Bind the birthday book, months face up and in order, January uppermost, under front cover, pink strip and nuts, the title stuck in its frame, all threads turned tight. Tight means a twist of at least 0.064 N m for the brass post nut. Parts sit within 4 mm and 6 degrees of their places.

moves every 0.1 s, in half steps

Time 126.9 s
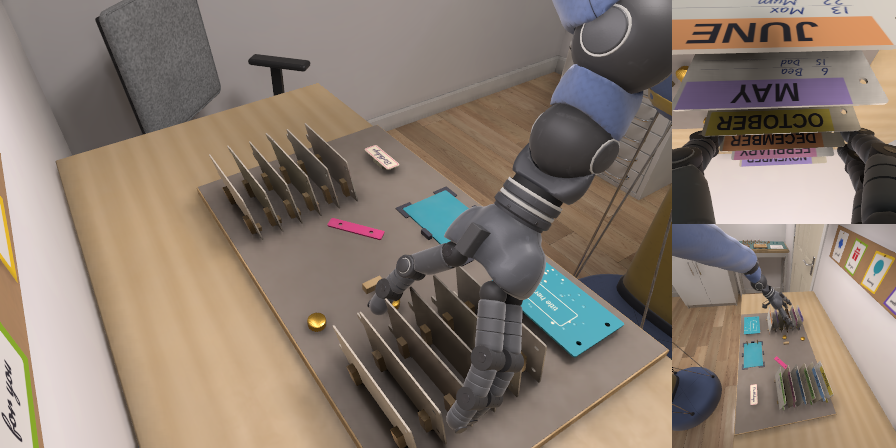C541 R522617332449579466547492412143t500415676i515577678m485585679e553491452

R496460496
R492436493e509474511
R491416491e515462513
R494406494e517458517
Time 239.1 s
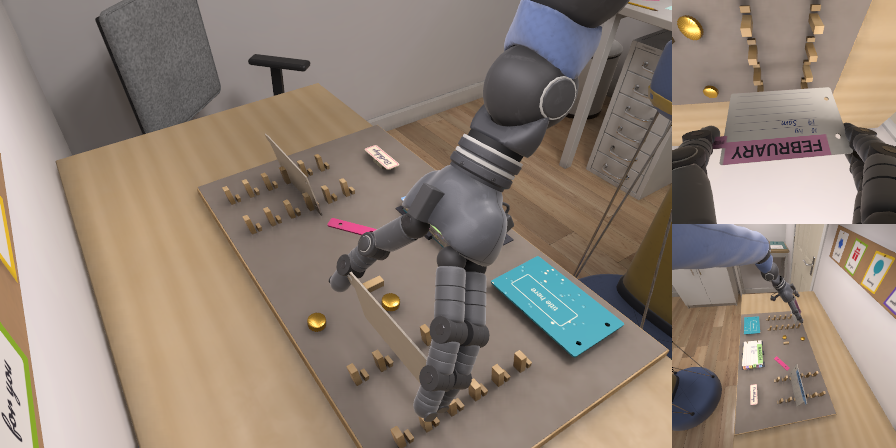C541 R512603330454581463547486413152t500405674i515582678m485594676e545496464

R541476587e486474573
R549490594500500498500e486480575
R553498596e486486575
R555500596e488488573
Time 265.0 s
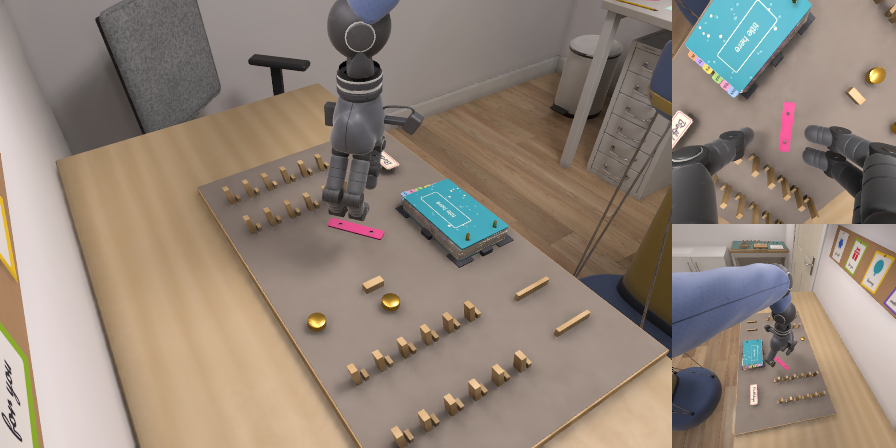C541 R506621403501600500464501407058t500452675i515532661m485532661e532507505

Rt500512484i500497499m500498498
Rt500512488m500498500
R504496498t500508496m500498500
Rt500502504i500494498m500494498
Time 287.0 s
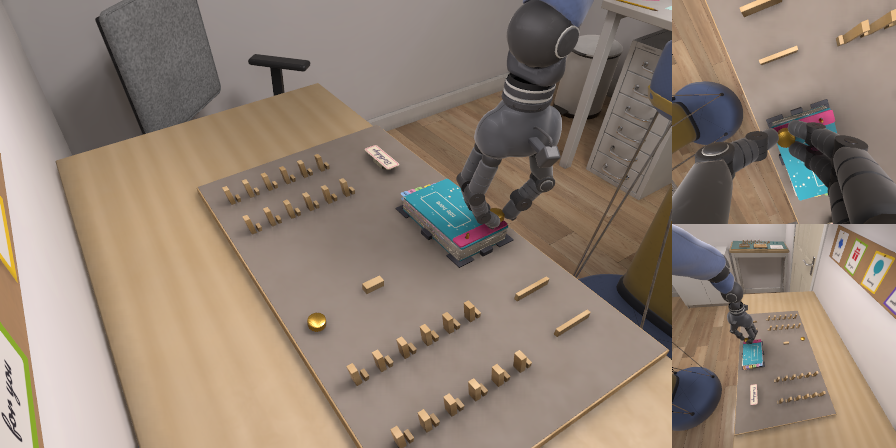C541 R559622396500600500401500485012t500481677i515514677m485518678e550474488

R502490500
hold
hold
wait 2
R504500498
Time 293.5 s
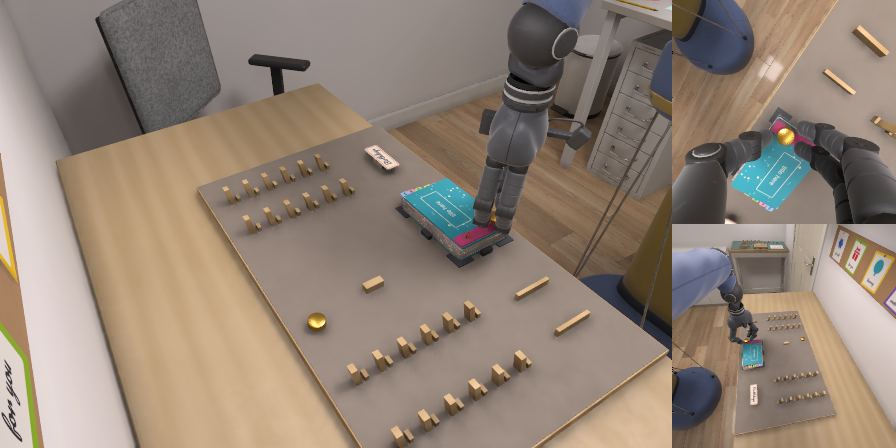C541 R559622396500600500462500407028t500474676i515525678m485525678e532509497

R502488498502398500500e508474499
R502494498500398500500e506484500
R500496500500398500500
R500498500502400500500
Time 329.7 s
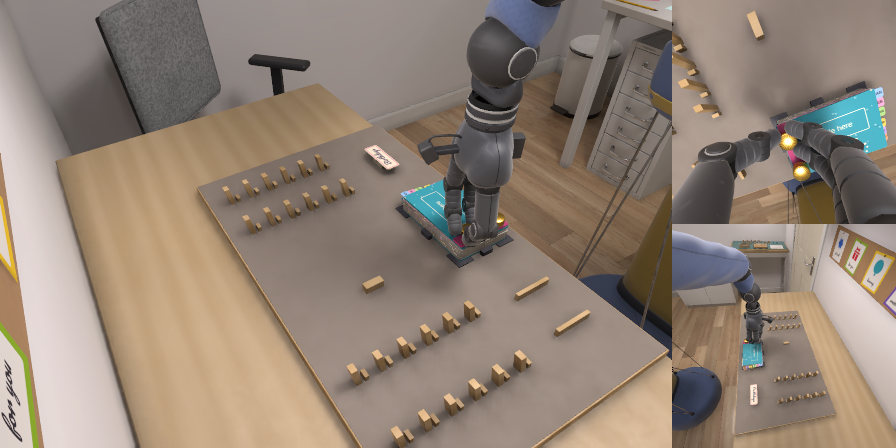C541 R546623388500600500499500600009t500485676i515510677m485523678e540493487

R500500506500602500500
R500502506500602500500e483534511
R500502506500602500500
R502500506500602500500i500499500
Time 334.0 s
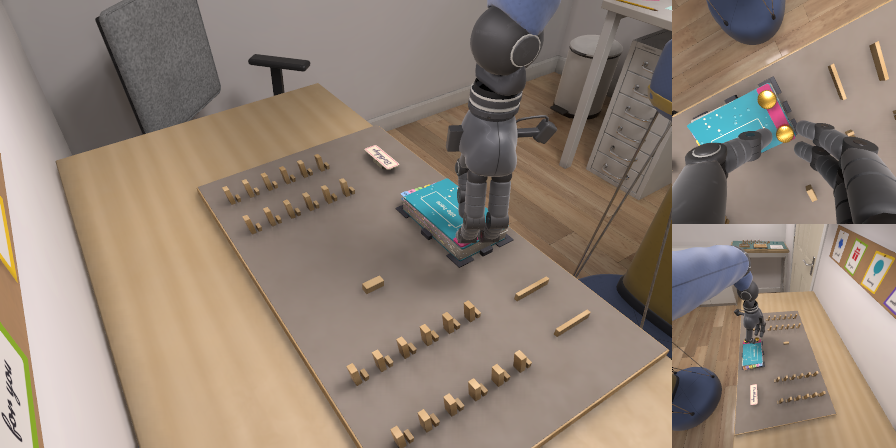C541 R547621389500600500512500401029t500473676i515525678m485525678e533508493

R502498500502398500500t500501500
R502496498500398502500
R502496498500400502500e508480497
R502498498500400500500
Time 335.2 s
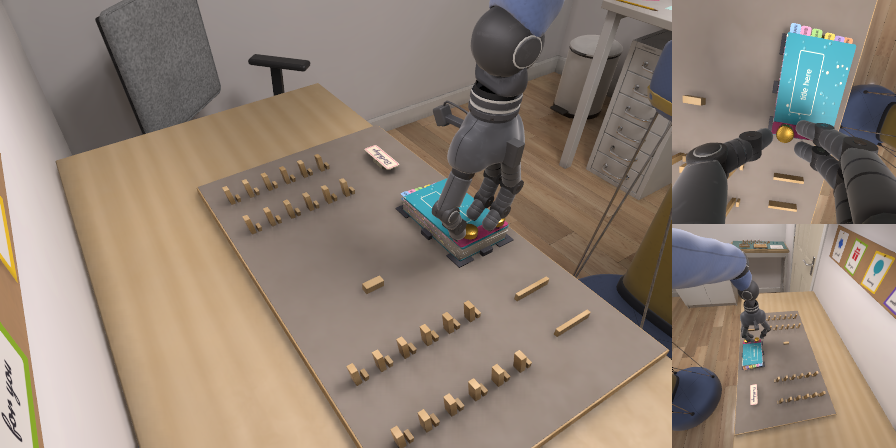C541 R547621389500600500573500568028t500474677i515525678m485525678e540492489

R504498498500400500500e513476491
R502498498500398500500
R504496498500398500500
R504496500500400500500
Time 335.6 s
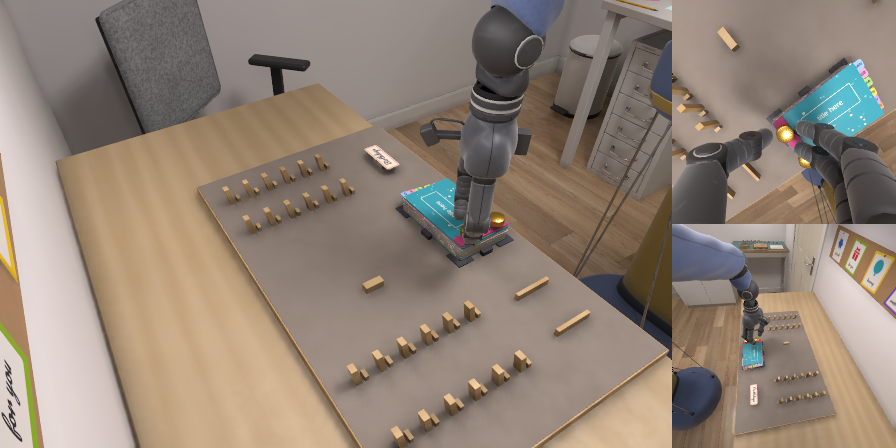C541 R547621389500600500509500600028t500474677i515525678m485525678e543487487

R504496498500400500500e517472487
R502498500500398502500
R504498498500398502500
R504502500502398500500
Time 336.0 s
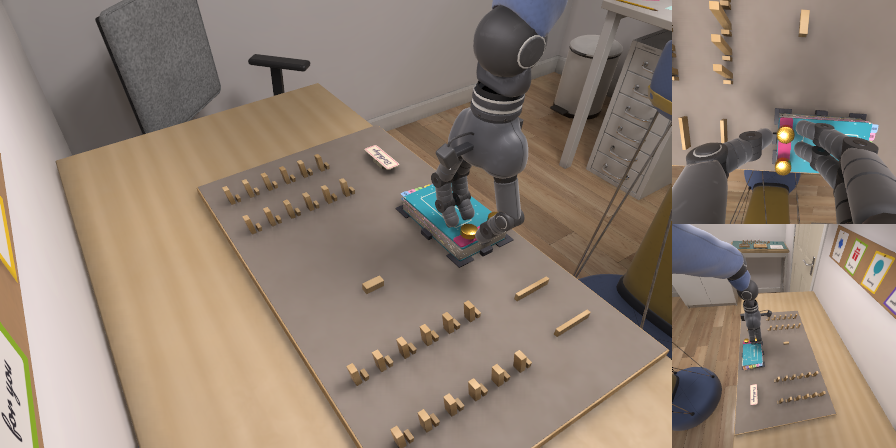C541 R547621389500600500440500580028t500474677i515525678m485525678e546481485

R504504500502398500500e519476481
R504506500500396500500
R504506500500394500500
R502506502500394500500e522476480
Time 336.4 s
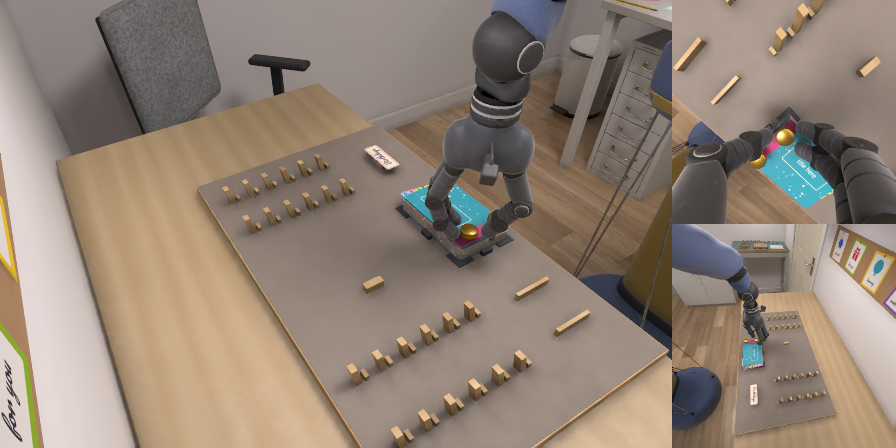C541 R547623389500600500401500517028t500474677i515525678m485525678e551475482

R504504500500414500500
R504500498500454500500
hold
hold
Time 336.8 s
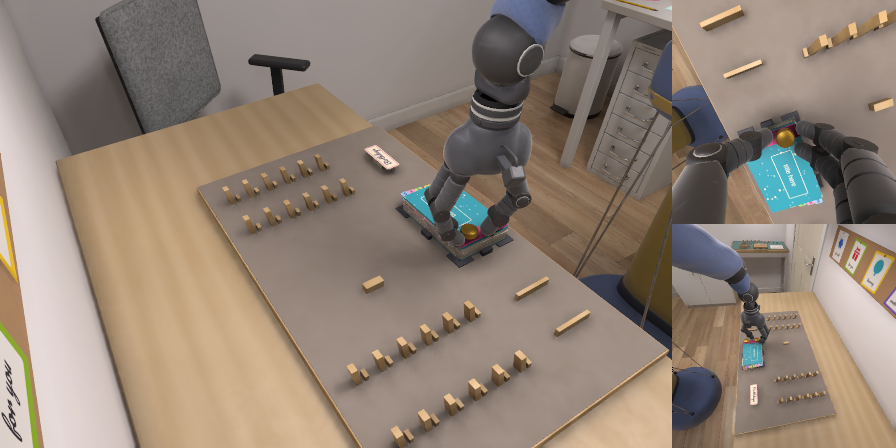C541 R548624389500600500401500487028t500474677i515525678m485525678e554472479

hold
R502498500t500505500i500495500m500495500
hold
Rt500505500i500495500m500495500
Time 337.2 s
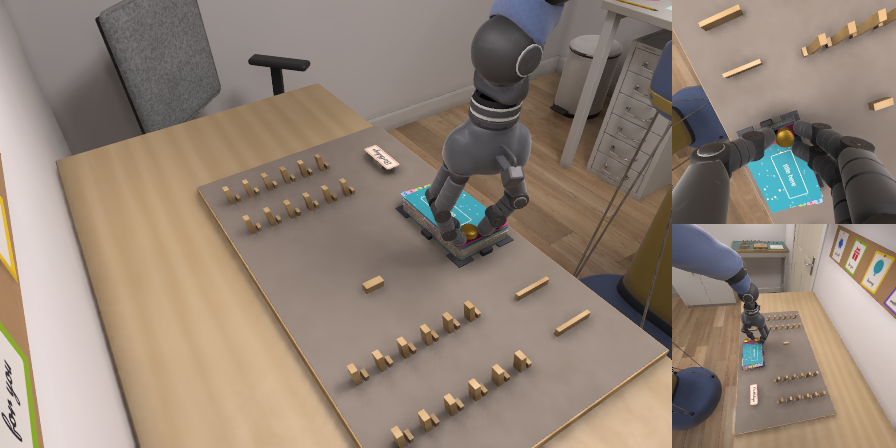C541 R547624389500600500401500488020t500478677i515521678m485521678e554472479

Rt500505500i500495500m500495500
Rt500499500i500495500m500495500
Rt500499500i500495500m500495500
Ri500495500m500500499
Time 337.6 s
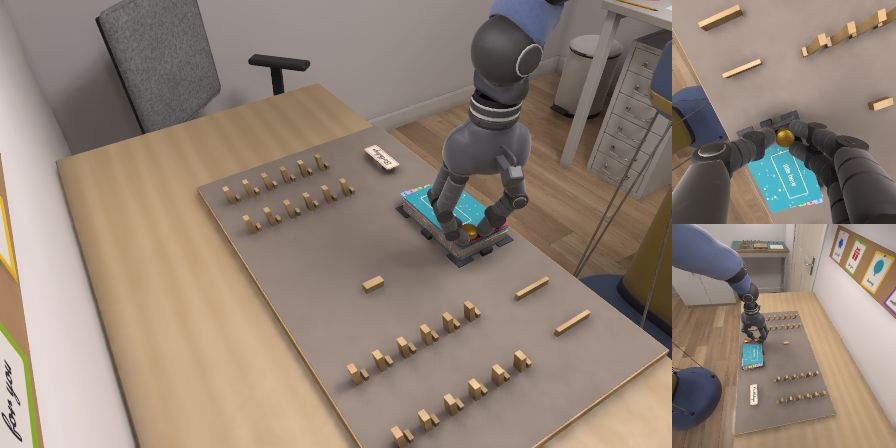C541 R547624389500600500401500488016t500477677i515516678m485517678e554472479

Rt500503499i500499499m500499499
Rt500508497i500497498m500496498
Rt500510496i500495497m500493498
Rt500509497
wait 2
R502496498500540500500e464544521
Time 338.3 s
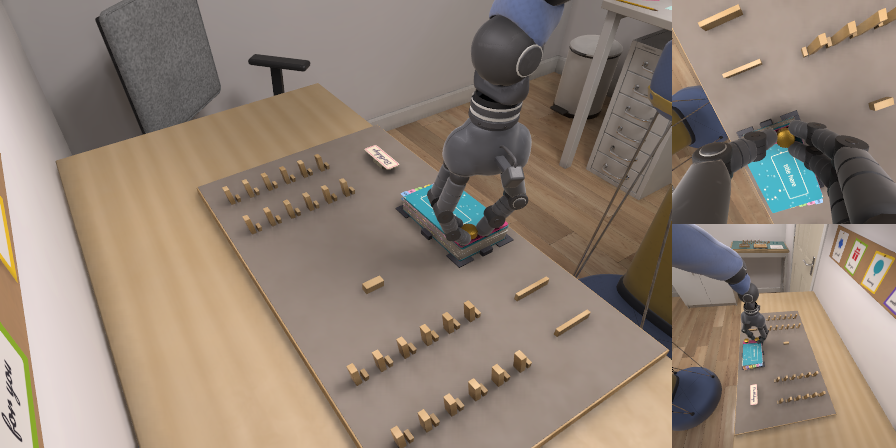C541 R547624389500600500400500490013t500480676i515515677m485517678e554472479

R502496498500580500500
R500498500500600500500i500495498
R502496498500604502500t500509497i500494498m500492497
R504498498500606500500t500511496i500493498m500491497
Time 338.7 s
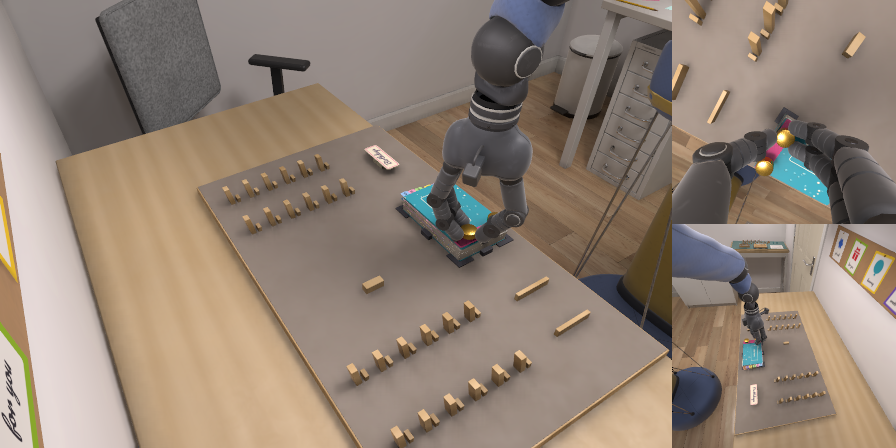C541 R547624389500600500419500558013t500480676i515515677m485517678e546482484

R504498500500606500500e477536512
R500498500500604500500
R502498500500602500500
R502498500500602500500e481534509
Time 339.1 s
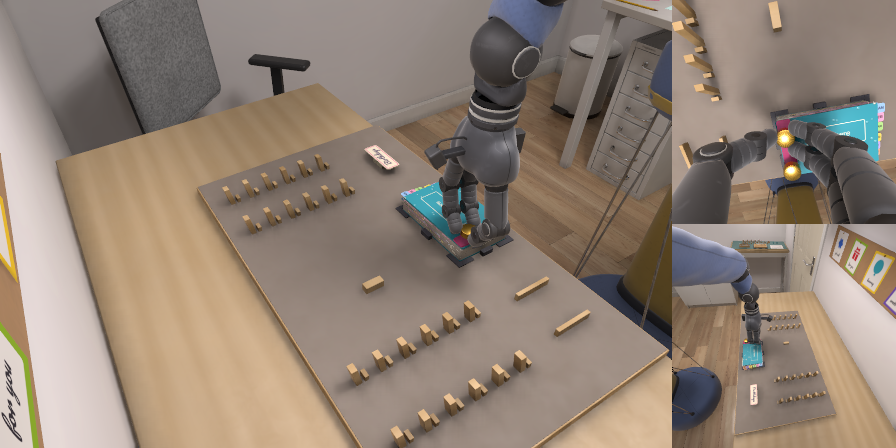C541 R547624389500600500480500598013t500480676i515514677m485516678e542489487

R502496500500602500500
R502498500500602500500
R502498500500600500500e485532507
R502498500500600502500
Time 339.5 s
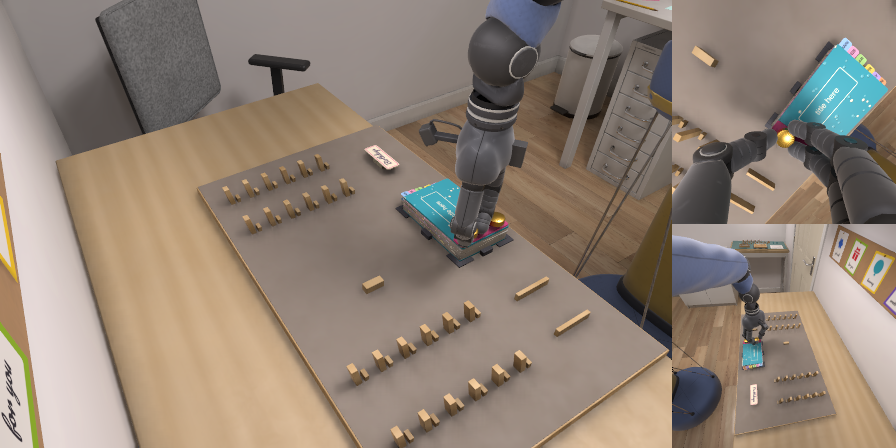C541 R547624389500600500551500586013t500480676i515514677m485516678e539495489

R502498500500600502500e488526505
R502498500500598500500e494512502
R502498500500592500500
R502498500500590500500
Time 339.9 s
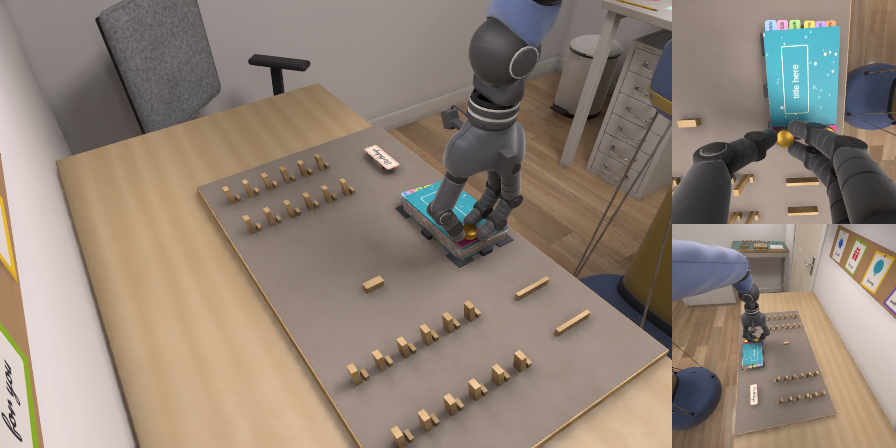C541 R547624389500600501594500534013t500480676i515514677m485516678e537498490

R502498500500594500500e487528509
R502496500498598500500
R504498500500602502500e490526505
R504498500500602500500
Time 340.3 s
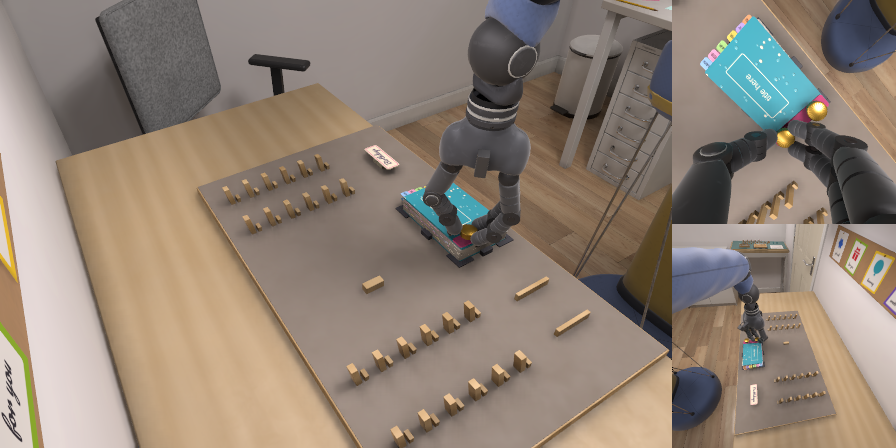C541 R547624389500600500593500464013t500480676i515514677m485516678e535503491

R504498500500600500500e490526505
R504498500500600500500
R504498502500600500500
R504498500500602500500e492526505
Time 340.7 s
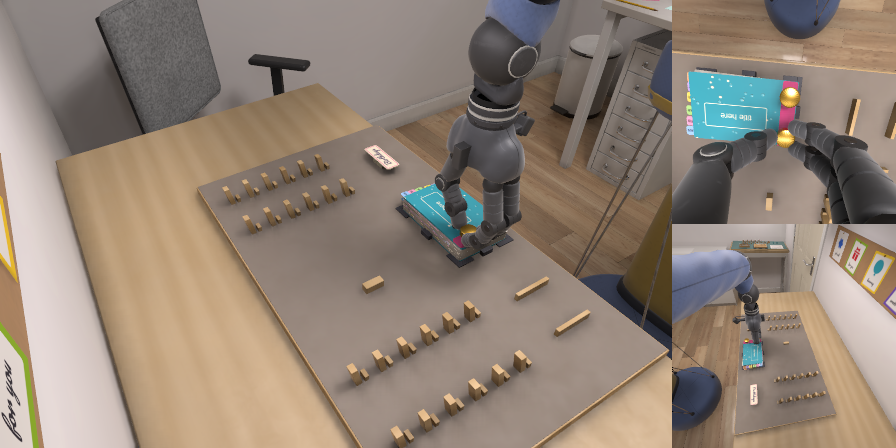C541 R547624389500600500546500411012t500480676i515514678m485516678e533509493

R504498500500602500500
R504498500500600500500
R504498500500600500500e492524503
R504498500500600500500
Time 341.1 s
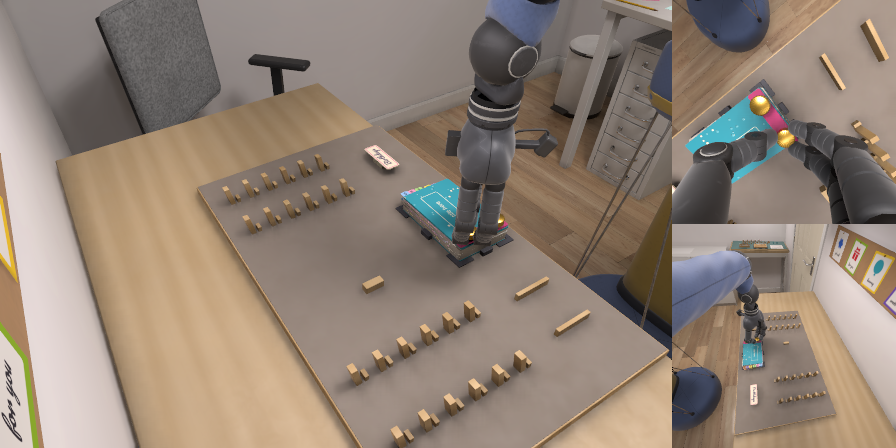C541 R547624389500600500475500403013t500480676i515515678m485516678e531513493

R504498500500602500500e494522500
R504498500500600500500
R504498500500572500500
R502498500500534500500
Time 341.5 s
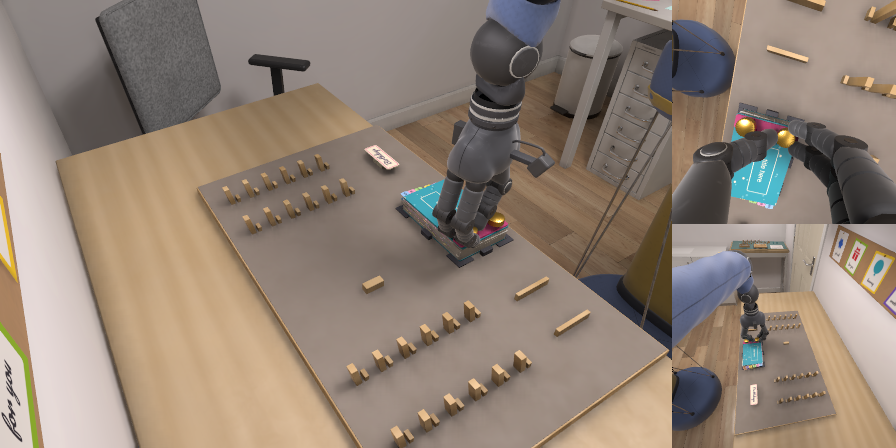C541 R547624389500600500425500433012t500481676i515515678m485517678e530517494

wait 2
Rt500509497
Rt500504499i500497499m500496499
Rt500499500i500501500m500501500
Rt500498500i500502500m500502500
Rt500497500i500503500m500503500
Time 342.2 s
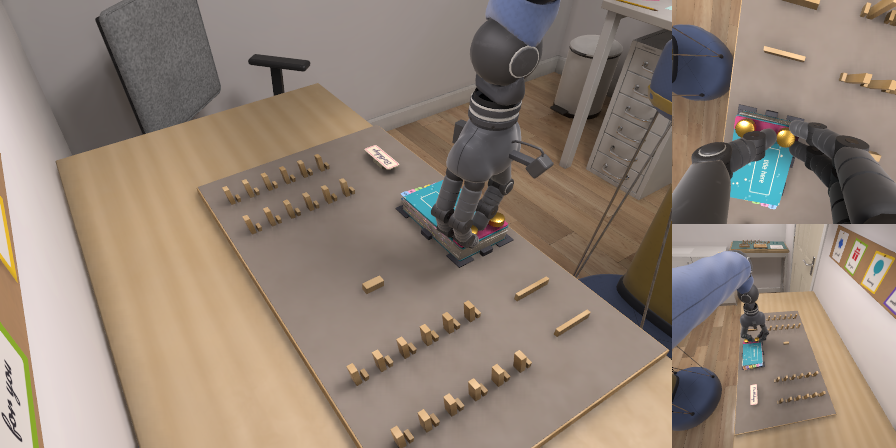C541 R547624389500600500425500434017t500478677i515517678m485518678e530517494

Rt500496500i500504500m500504500
Rt500495500i500508500m500506500
Rt500498500i500508500
Rt500499500i500505500
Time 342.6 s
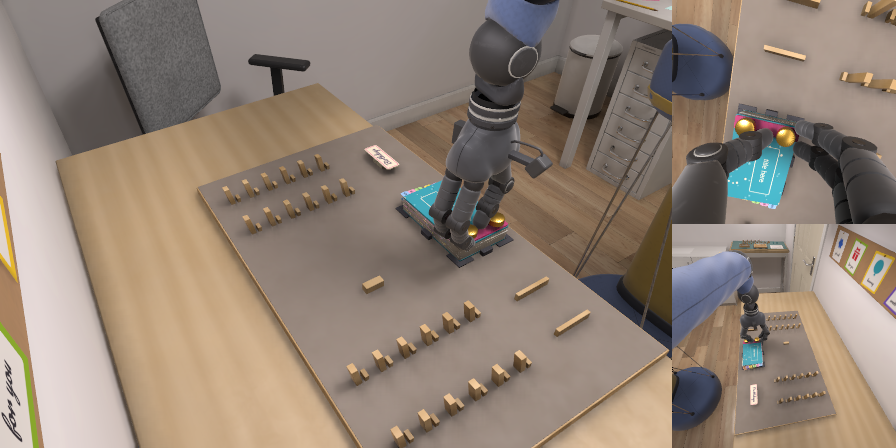C541 R547624389500600500425500434027t500474677i515523678m485523678e530517494

Ri500501500
R504496498500498502500
R502492500500470502500e502492500
R502486500500432500500e506478498
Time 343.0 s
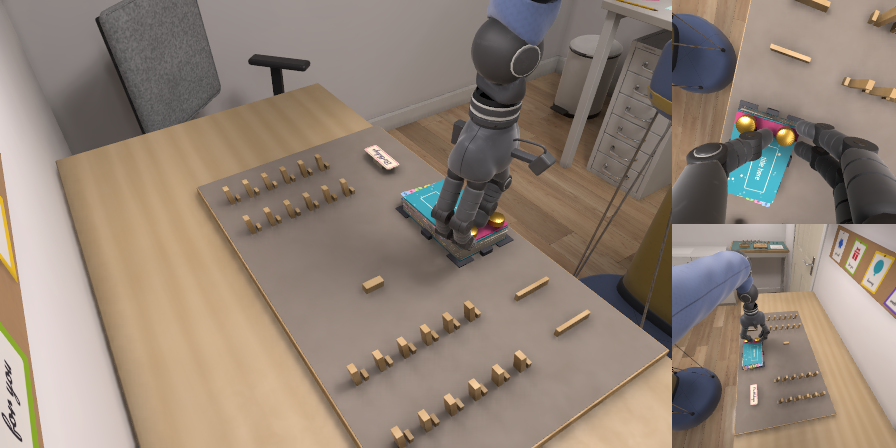C541 R547623389500600500435500424028t500474677i515525678m485525678e530516494

R502484498502408500500e508472497
R502486498502400500500e506478498
R502488500500400500500e506480500
R502492500500400500500e506480500
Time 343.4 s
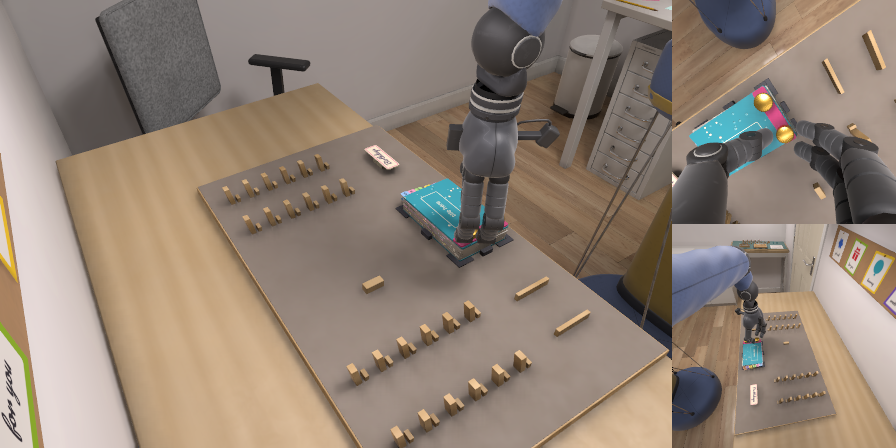C541 R547621389500600500501500400028t500474677i515525678m485525678e532510493

R502496500500398500500e506482498
R502498498502398500500
R502498498502400500500
R502496496500400500500e506482498
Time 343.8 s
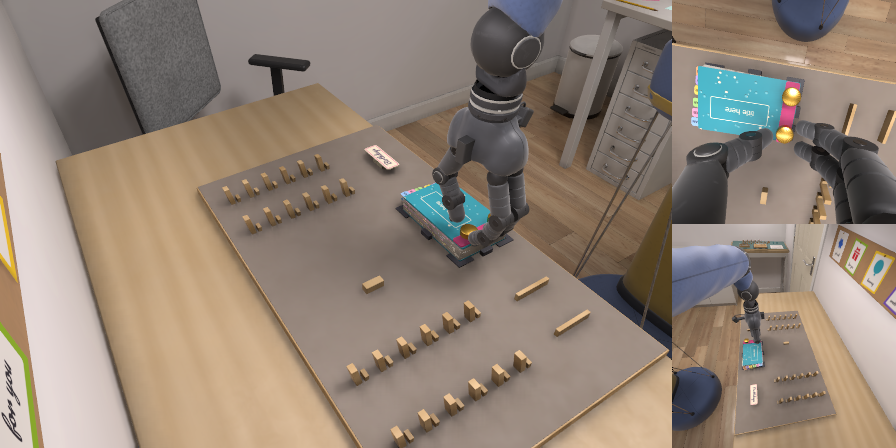C541 R547621389500600501567500426028t500474677i515525678m485525678e533506492

R502496498500400500500
R502498500500400500500e508478497
R502498498500400500500
R502496498500400502500
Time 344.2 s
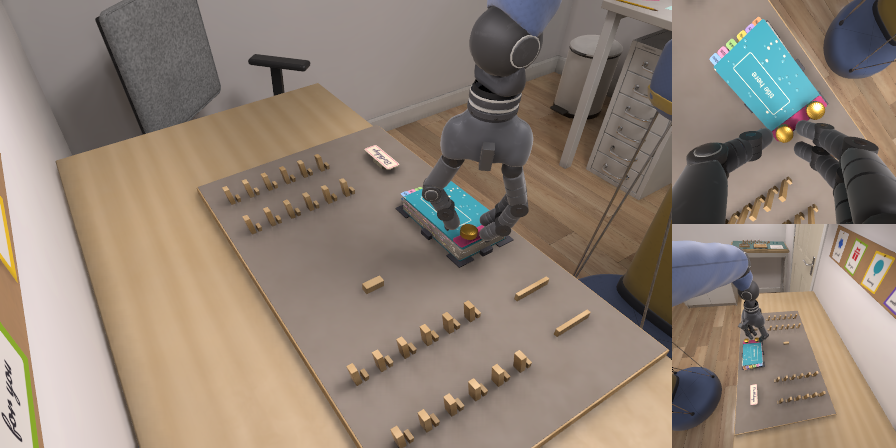C541 R547621389500600500599500489028t500474677i515525678m485525678e535501492

R502498498500400502500e511476493
R502498498500400500500
R502496498500398500500
R504496498500398500500e511480491
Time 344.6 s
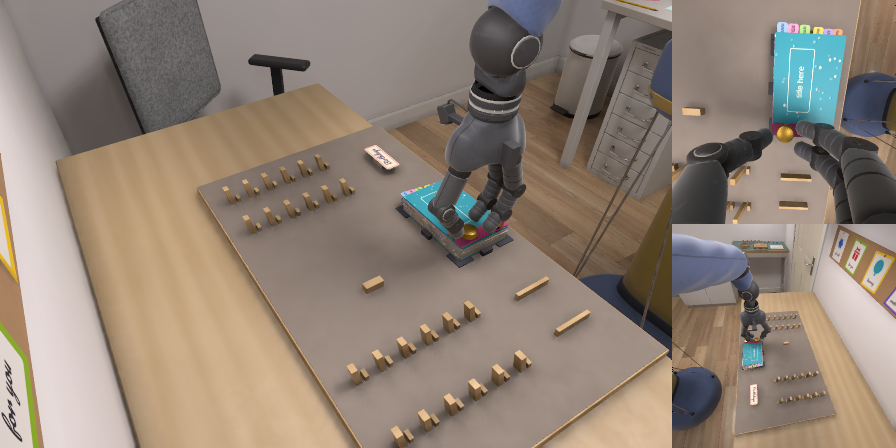C541 R547621389500600500581500558028t500474677i515525678m485525678e538496490

R504496498502400502500
R504496496500400502500e515474489
R504498498500400500500
R504496500500400500500
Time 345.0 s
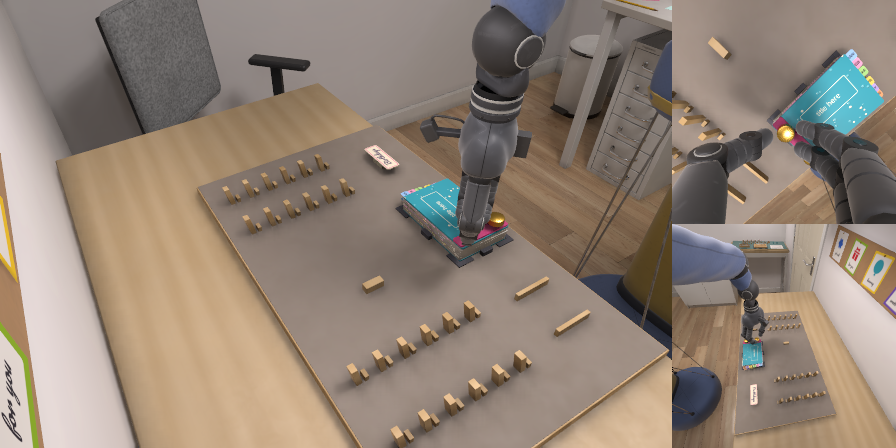C541 R547621389500600500522500598028t500474677i515525678m485525678e541490488

R504498500500398500500e515474489
R504498498500396500500
R504498498500394500500
R504500500500394500500e517474487
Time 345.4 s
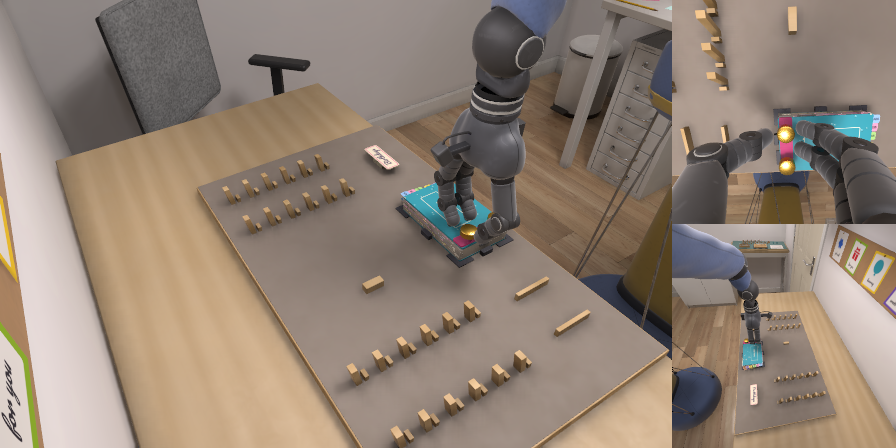C541 R547621389500600500449500586028t500474677i515525678m485525678e544484486

R504500500500396502500
R504504500500396502500
R502506500502396500500
R502506500502396500500e520478479
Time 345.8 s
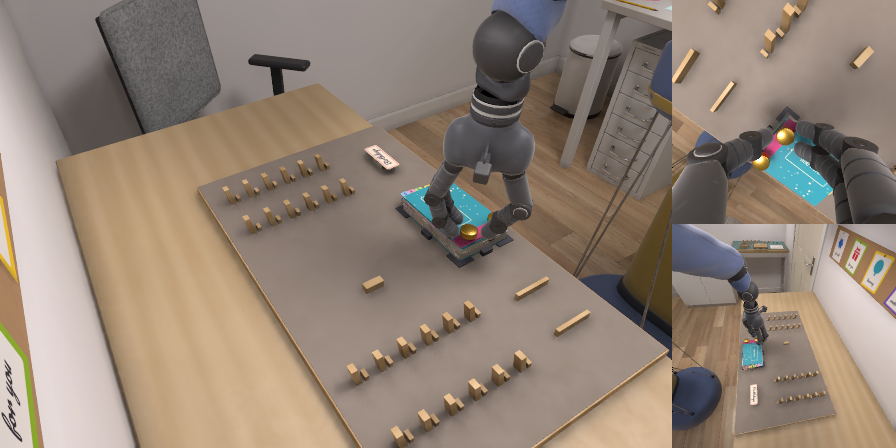C541 R547623389500600501404500528028t500474677i515525678m485525678e548478483

R504506500500400500500
R504502502500432500500
R504500500500472500500
hold
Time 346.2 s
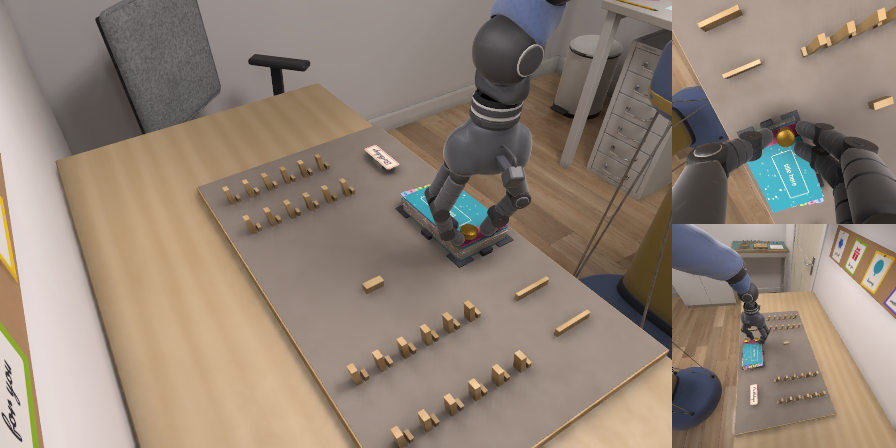C541 R548624389500600500401500488028t500474677i515525678m485525678e552474481

R502498498
Rt500503500i500497500m500496500
Rt500505500i500496500m500495500
Rt500505500i500496500m500495500
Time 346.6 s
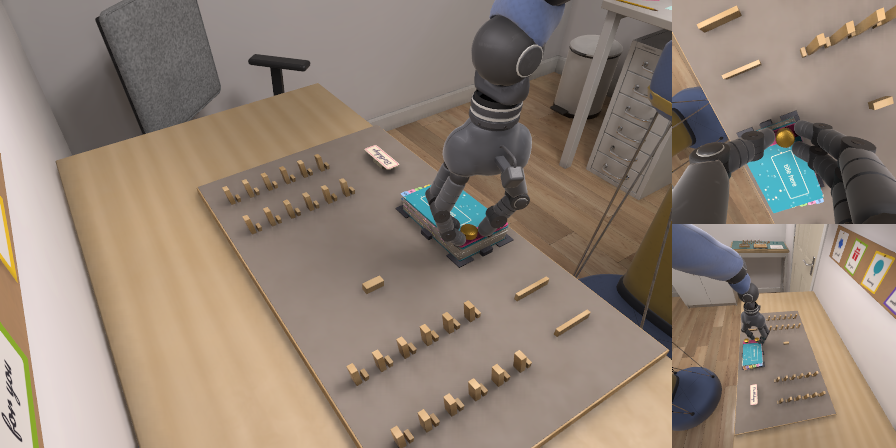C541 R547624389500600500401500489023t500477677i515522678m485522678e551475481

Rt500505500i500496500m500495500
Rt500505500i500496500m500495500
Rt500499500i500496500m500495500
Rt500499499i500496500m500500499
Ri500496500m500500499
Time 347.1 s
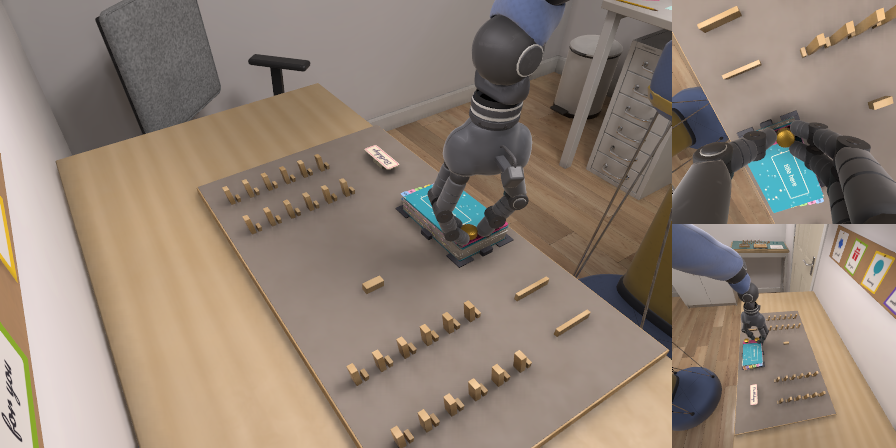C541 R547624389500600500401500489017t500478677i515516678m485518678e551475481

Ri500495500
Rt500502500i500499500m500498500
Rt500506499i500498499m500495499
Rt500508498i500496498m500493498
Rt500508497i500495497
Rt500508497i500494497m500492497
Ri500494498
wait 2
R502496500500542500500
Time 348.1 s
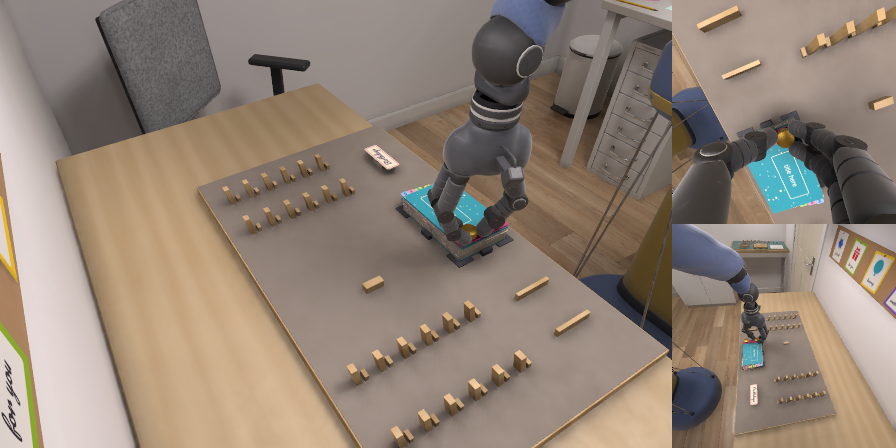C541 R547624389500600500401500489013t500480676i515514677m485517678e551475481

R502496500500584500500e479528510
R500498500500604500500t500509497
R502498498500606500500t500510496i500493497m500491497
R502498500500606500500t500511496m500490497e475536512
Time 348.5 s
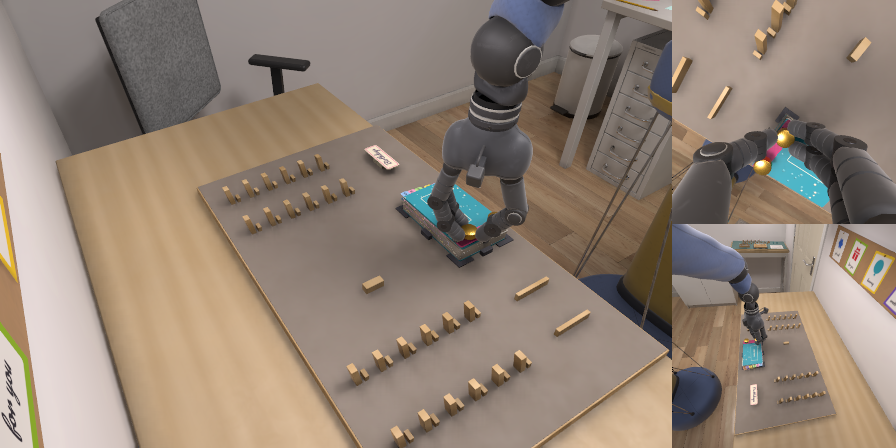C541 R547624389500600500415500553013t500480676i515514677m485517678e547481484

R502496500500606500500
R502496500500604502500
R502498500500602502500e479534510
R502498500500602500500
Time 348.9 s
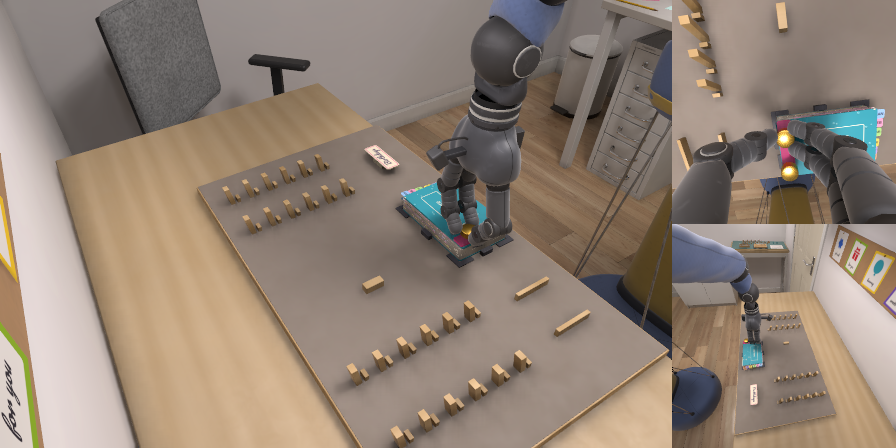C541 R547624389500600500474500597012t500480676i515514677m485517678e543487486

R502498500500602500500e481534511
R502498500500600500500
R502498500500600500500e485530509
R502498500500600500500
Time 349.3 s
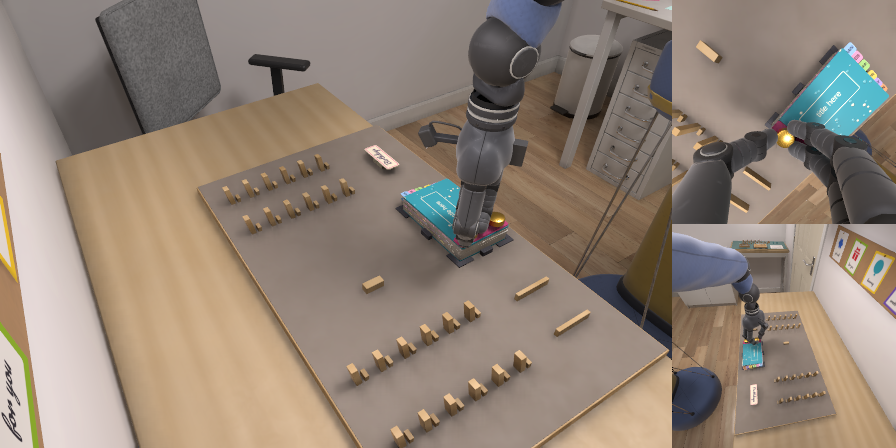C541 R547624389500600500545499589012t500480676i515514677m485517678e539493489

R504496502500602500500
R504498500500602500500e485530509
R502498500500600502500
R504498500500600502500
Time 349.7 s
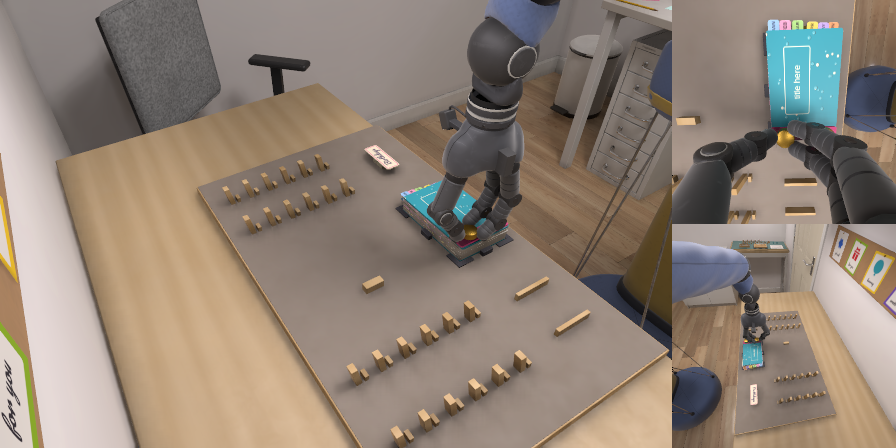C541 R546624389500600500593500536012t500480676i515514677m485517678e537499490

R504498500500602500500e487530507
R504498502500602500500
R504498500500600500500
R504498500500600500500e487530507
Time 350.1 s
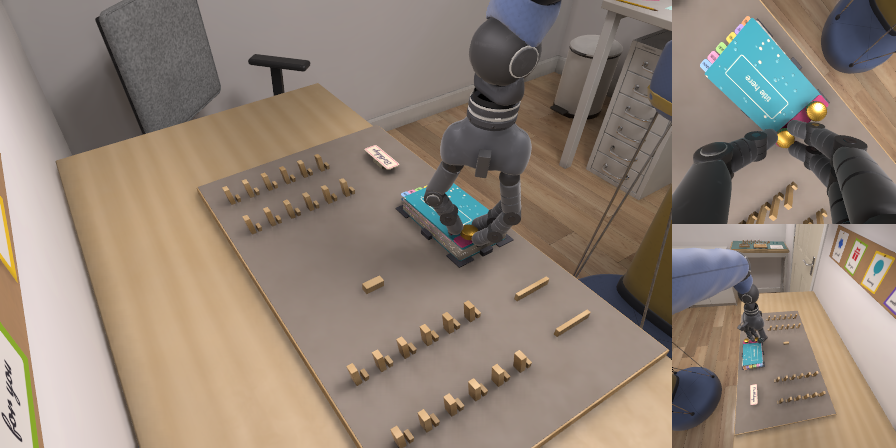C541 R547624389500600500594500465012t500480676i515514677m485517678e534505492

R504498500500600500500
R504498500500600500500e492524503
R504498500500602500500
R504498500500602500500
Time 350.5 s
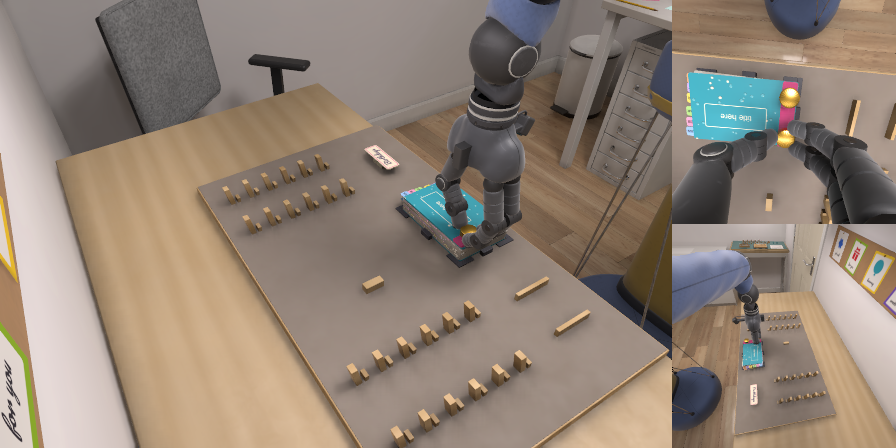C541 R547624389500600500546500411012t500481676i515514677m485517678e532509493

R504498500500600500500e492524503
R504498500500600500500
R504498498500602502500
R504498498500600500500e494524502
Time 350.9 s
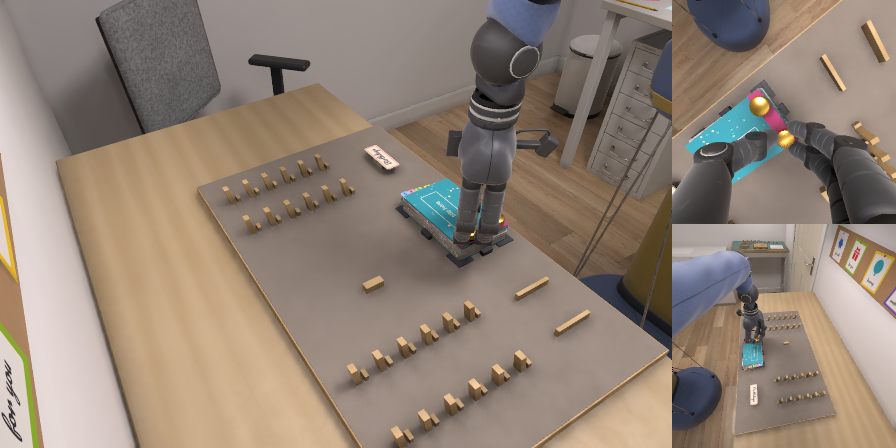C541 R547624389500600500484500401012t500481676i515514677m485517678e531514493

R502496500500596500500
R502498500500590500500e498506500
R502498500500560500500
Re502494500
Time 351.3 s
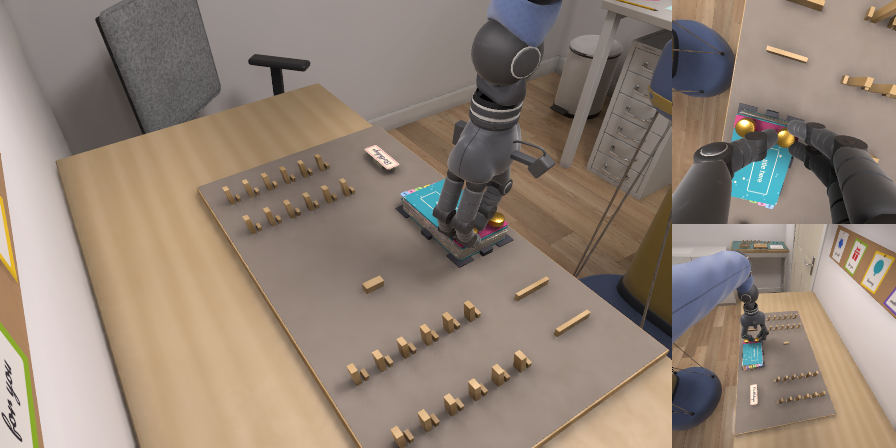C541 R548624389500600500425500434012t500481676i515514677m485517678e531515493

R502498500500504500500
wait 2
Rt500509497i500495499m500491497
Rt500503499i500498500m500497499
Rt500499500i500501500m500501500
Rt500498500i500502500m500502500
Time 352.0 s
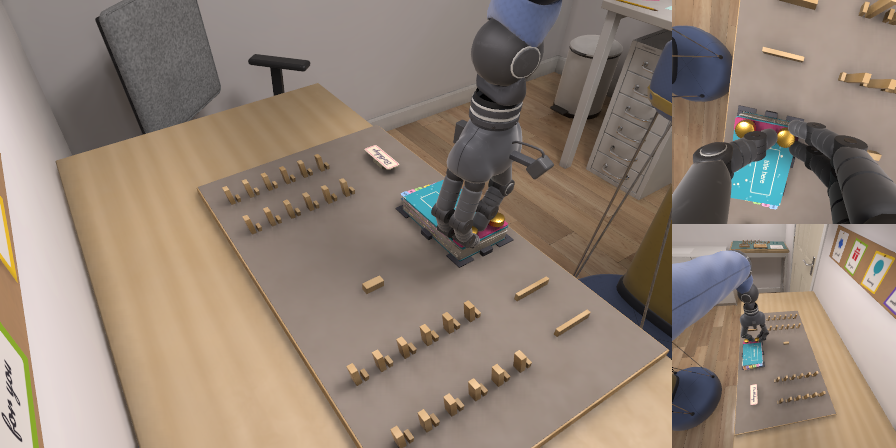C541 R548624389500600500424500435015t500479677i515515678m485518679e531515493

Rt500497500i500503500m500503500
Rt500496500i500504500m500504500
Rt500495500i500508500m500506500
Rt500497500i500509500m500504500
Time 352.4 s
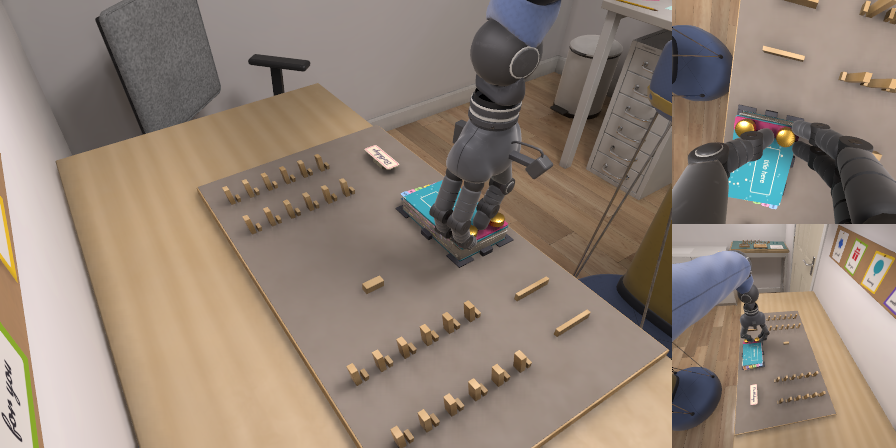C541 R547624389500600500424500435025t500475677i515521678m485523679e531515493

Ri500506500
Ri500502500
R504496500500496500500
R502490500500464500500
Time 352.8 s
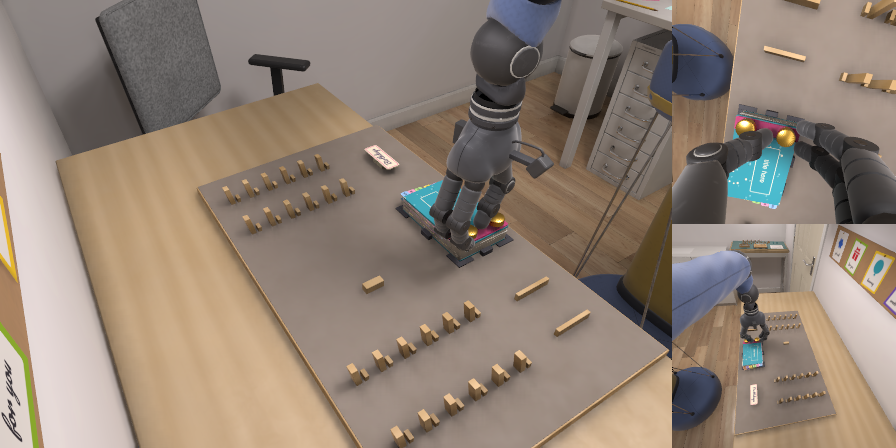C541 R547624389500600500426501433028t500474677i515525678m485524679e531515493

R502484500500424500500e504482502
R502484500500404502500e508472499
R502486500500398502500e508474499
R502492500502398500500e506480496
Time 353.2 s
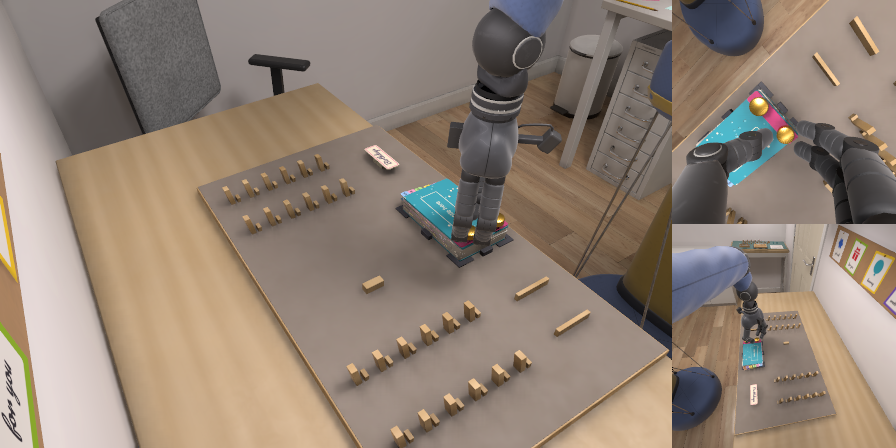C541 R547621389500600500486500401028t500474677i515525678m485524679e532509493

R500494498502398500500e506480496
R502498498500398500500
R502496498500398500500e508480495
R502496500500400500500
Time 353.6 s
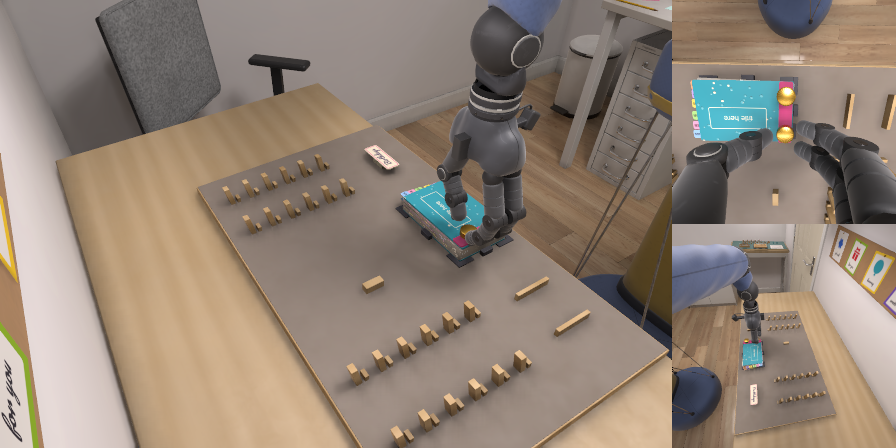C541 R547621389500600500556500417028t500474677i515525678m485524679e534505493

R502496498500400500500
R502498498502398500500e509478493
R502498498502398502500
R502496496500398502500e511476493
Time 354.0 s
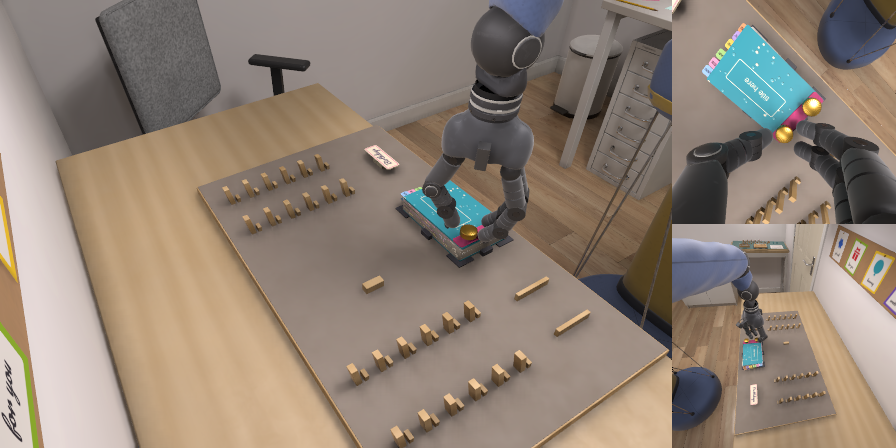C541 R547621389500600501597500476028t500474677i515525678m485525679e536499491

R502498498500400500500
R502500498500400500500e511478493
R504504498500398500500
R504504498500398500500
